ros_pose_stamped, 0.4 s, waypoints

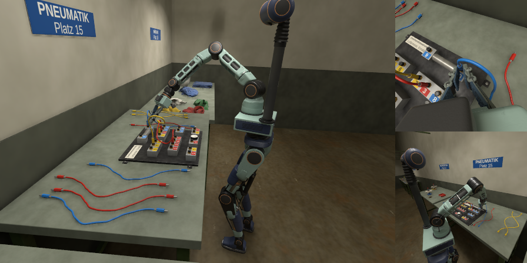R 616 268 968, 30 57 -76, 90 -44 3, 12. Base. Camera -160 1370 1445, 35 -86 -38, -92 -39 4
pose: {position: {x: 0.6164, y: 0.2678, z: 0.9683}, orientation: {x: -0.793, y: -0.502, z: -0.299, w: 0.172}}
gripper: {position: 0.0122}
base: {forward: 0.0000, left: 0.0000, turn_left: 0.000}

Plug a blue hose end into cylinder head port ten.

pose: {position: {x: 0.6161, y: 0.2687, z: 0.9458}, orientation: {x: -0.798, y: -0.503, z: -0.287, w: 0.170}}
gripper: {position: 0.0000}
base: {forward: -0.0001, left: 0.0001, turn_left: 0.000}
